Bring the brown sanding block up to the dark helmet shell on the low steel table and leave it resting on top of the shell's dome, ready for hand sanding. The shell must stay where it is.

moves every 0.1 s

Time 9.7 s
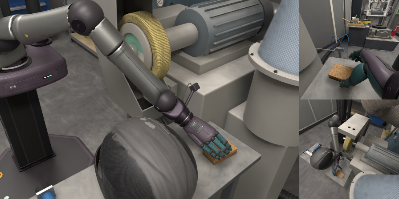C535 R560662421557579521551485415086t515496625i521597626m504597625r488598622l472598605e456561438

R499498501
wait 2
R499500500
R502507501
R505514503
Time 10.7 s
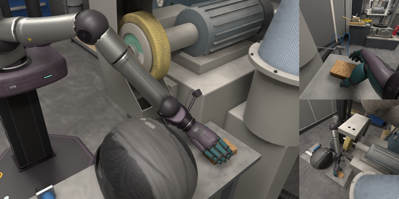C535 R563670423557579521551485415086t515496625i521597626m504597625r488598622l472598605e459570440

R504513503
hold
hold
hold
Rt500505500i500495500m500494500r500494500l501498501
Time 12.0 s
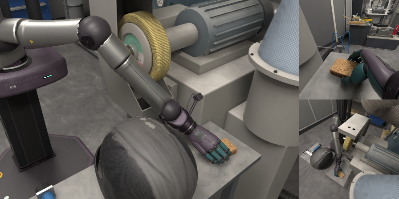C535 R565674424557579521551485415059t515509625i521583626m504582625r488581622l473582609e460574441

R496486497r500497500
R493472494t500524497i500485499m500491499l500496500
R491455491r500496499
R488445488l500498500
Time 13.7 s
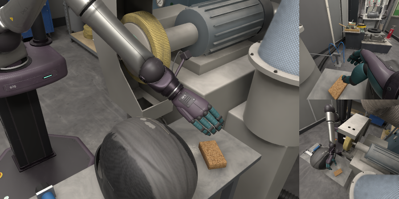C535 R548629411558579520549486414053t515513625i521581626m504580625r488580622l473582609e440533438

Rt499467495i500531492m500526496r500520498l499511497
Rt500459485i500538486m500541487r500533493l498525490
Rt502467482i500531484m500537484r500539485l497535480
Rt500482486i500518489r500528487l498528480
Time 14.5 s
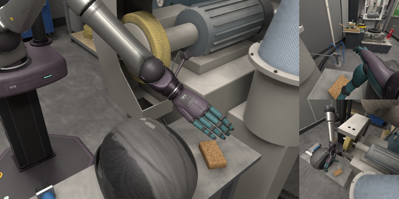C535 R548629411558579520549486414096t515464607i521629608m504630609r487629606l470623585e440533438

R501518508501500496500i500495504m500495504r500495504l501496504
R505531513502501494500t500503504i500495504m500496504r500495504l501497503
R510540516502502493500t500503503i500496504m500496504
R513546517503505494500t500503502
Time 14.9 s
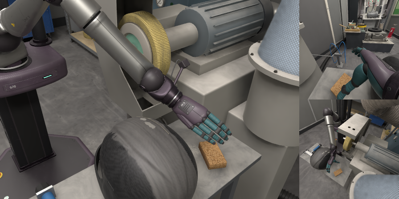C535 R550638414563575521547484413096t515469612i521622613m504624614r487622612l471619590e443541432

R512549517504508496500t500503502i500501500m500499500
R506546514505510500500t500504502i500497501m500498501l500500501
R498540507505512504500t500501500i500499500m501500500
R497533503504510505500t500503501i500496502m500498501
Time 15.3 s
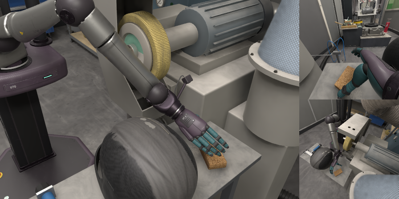C535 R554654419566573518537489408096t515473614i521620615m504621615r487621612l471618591e451554434

R500528502502507504500t500499500i500501500m500500501
R503520502
Rm500501500
hold
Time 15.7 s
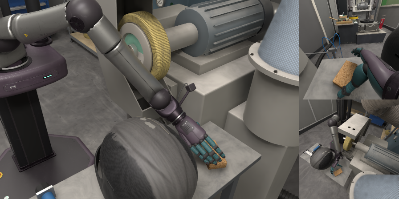C535 R554663419564575515532492406096t515473614i521621615m504622616r487621612l472617592e455559438

hold
R501506501500500501500
R504514502
R507520503
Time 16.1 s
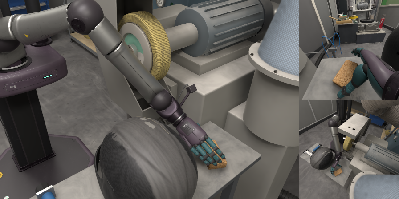C535 R555665420563576515532492406096t515472614i521621615m504622616r487622612l472617592e456561438

R508521502
R508520502
R507518502
R504512502
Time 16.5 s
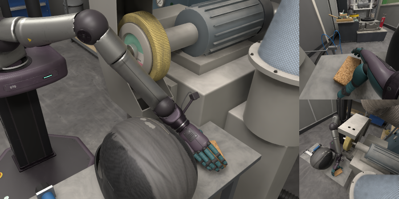C535 R558673420563576515532492406096t515472614i521621615m504622616r487621612l472617592e458569440

hold
R500500500499500500500
hold
hold
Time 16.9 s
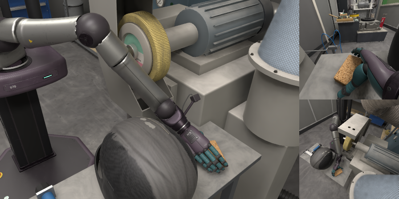C535 R559674421563576515532491406096t515472614i521621615m504622616r487622612l472617592e459571440

Rt500503502i500493505m500493505r500495504l500494505
Rt500513507i500487508m500487508r500489508l500488509
Ri500486508m500487508r500488508l500489508
Rt500508505i500492505m500489505r500488505l500494504
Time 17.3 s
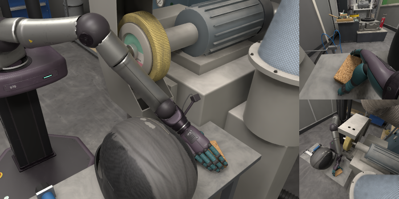C535 R559674421563576514532491406096t516479619i522613621m504611623r488612619l472605602e459571440

Rt499503500i499496501m500501498r500496502l500502499
Rt498510502i499492501m500501497
R498499500t499517504i499490502m500499498r500503500l500502499
R496489498m500497500r500497501
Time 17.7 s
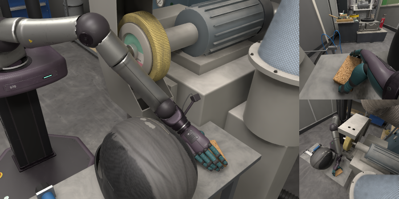C535 R559674420563576514532491406096t515486621i522610622m504610622r488609621l472606601e459571440

R494475495t499513503i499484505m500493503r500495501l500497502
R494458489t499514502m500493503r500493502
R494447485t499513502i499483506r500496501
R494441481i499483505r500495501
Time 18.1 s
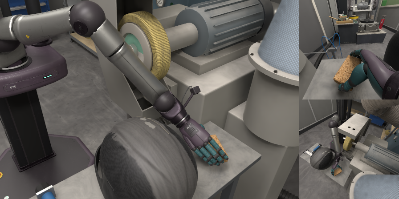C535 R557662417563576514532491406096t516488622i521610622m504608624r487607621l472604602e456561439

R493440480t498512502l500499501
R491440480t497512502r501495501
R487441480500501500500
R482442481
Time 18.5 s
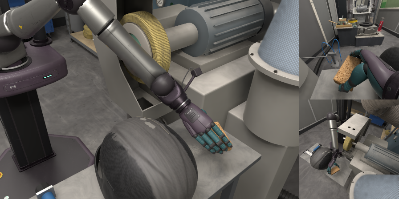C535 R554641410563576514532491406096t515487621i521609623m504607624r488605621l472603603e448545439

R476444481500502500500i499486504l500501500
R469446483500502500500
R463450485500503500500
R457455486500503500500m501495501r500495501l500498501
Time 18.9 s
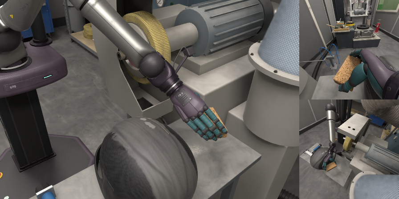C535 R545622404564576513529491405096t515487621i521609623m504607624r488605621l472603603e437529441

R452461487500504501500
R448467487500504501500
R445472488500504500500
R442477486500504500500
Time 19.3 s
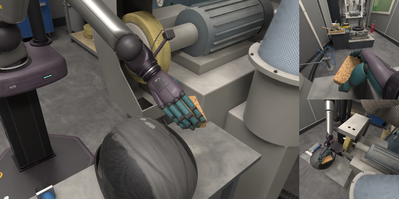C535 R527610399564576509524491403096t516487621i521609623m504607624r487605621l472602604e423516444

R441482484501504500500
R442488482501504500500t496512502r501495501
R445494479500504500500
R456501479500503500500
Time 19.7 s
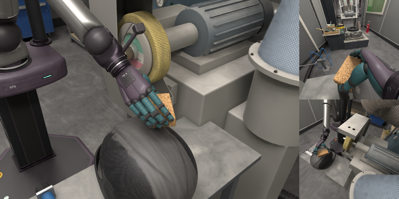C535 R507605393565576506519492402096t515486621i521609623m504607624r488605621l472602604e408509443

R469506481
R484506488
R493503494
Ri499487504r500494502
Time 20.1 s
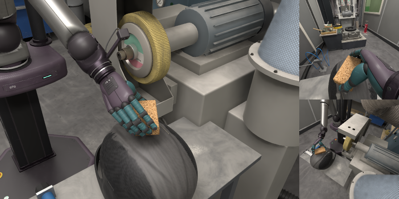C535 R499606388565576506518492402096t515486621i521609623m504607624r488605621l472602604e403508439

hold
hold
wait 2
R498500499t496512502i499488504r501495501
hold
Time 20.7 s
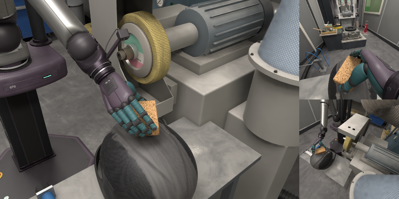C535 R499607388565576506518492402096t515486621i521609623m504607624r487604622l472602604e403508439

hold
Ri499489503l501499501
hold
hold
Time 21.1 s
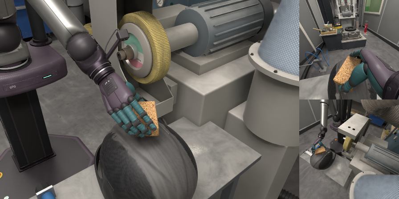C535 R499607388565576506518492402096t514486621i521607623m504607624r488604622l472602604e403509439

R498504500t497512502i499491503r500494502l500498501
R498509499l500501500
R498512498
R499511499i499492502r501495501l501497501
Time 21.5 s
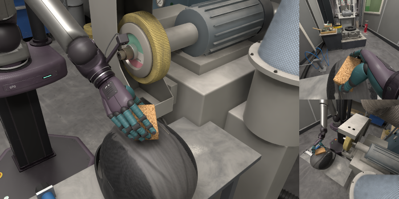C535 R499610387565576506518492402096t514486621i521608623m504607624r487604622l472602604e404510436

R498510500
R498508500
hold
hold
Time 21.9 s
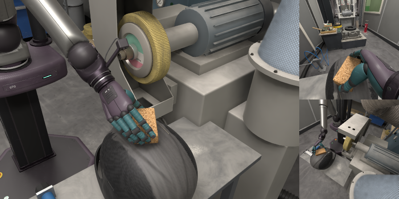C535 R499612387565576505518492402096t515485621i521607624m504606624r488604622l472600605e405511434

hold
Rt498506501i499497501m500498500r500498501l501500500
Rt499500500i500501500m499500500r499500500l500501500
Rt500498499i500502499m500502499r500502499l500502499
Rt499496498i500505498m500504498r500504498l500503498
Rt499492496i500516491m500512493r501511494l500511492
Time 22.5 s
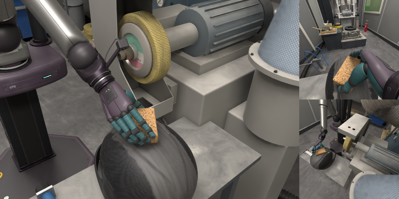C535 R499613387565576505518492402096t516482620i521609623m504608623r487606621l472602604e405511434

Rt499485490i500517487m500512492r500515491l500515489
R499499500t500490494i500508493m500510493r500510494
Rt499497497i500503496m500505497r500508495l500508493
Rt499500500i500499500
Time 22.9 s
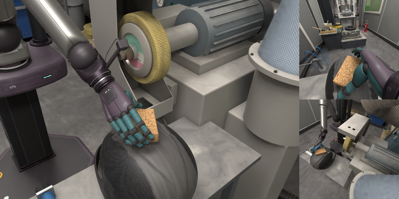C535 R499613387565576506518492402096t515471613i521622614m504621615r488620613l471617592e405511434

Rt500501500
R497493500
R493481500t501499500
R488468500
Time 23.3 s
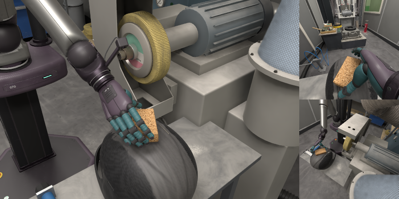C535 R498611387565576505518492402096t514472614i521622614m504622615r488623612l471619590e404510435

R483457502
R480452504
R477451509
R476457511
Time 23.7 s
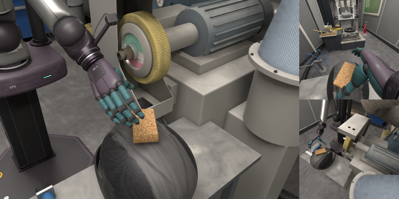C535 R492595388565576505518492402096t515471614i521622614m504622615r488623612l471619590e395503449

R478465513
R483476511
hold
hold
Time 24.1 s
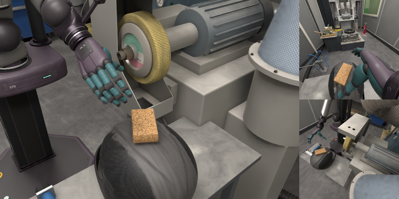C535 R486585392565576505518492402096t515471614i521622614m504622615r488623612l471619590e388500461

hold
hold
hold
hold
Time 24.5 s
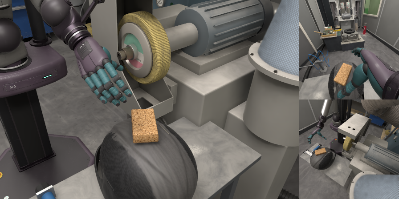C535 R486585392565576506518492402096t515471614i521622614m504622615r488623612l471619590e388500461

hold
hold
hold
hold
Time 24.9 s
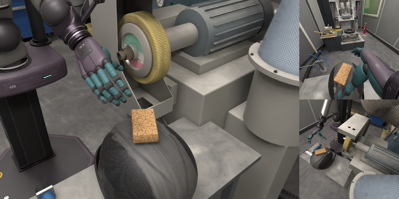C535 R486585392565576506518492402096t515471614i521622614m504622615r488623612l471619590e388500461

done
